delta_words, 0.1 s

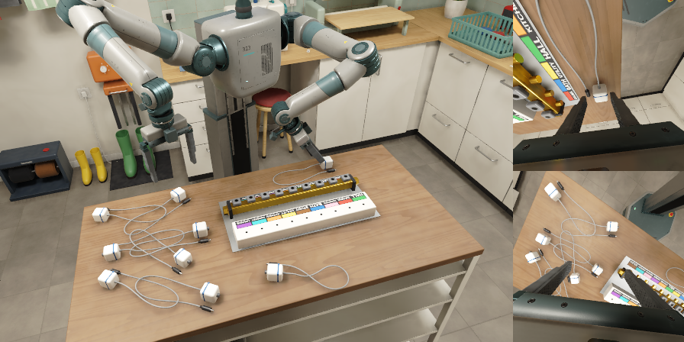R -297 705 929, 0 100 0, 77 0 63, 128. L 201 878 1207, 55 82 12, -21 0 98, 57. Base. Camera 949, -3 62 79, 100 5 0

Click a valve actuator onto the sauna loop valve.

R right 1 tipaway 0 L left 1 down 4 away 5 ccw 1 B500500500
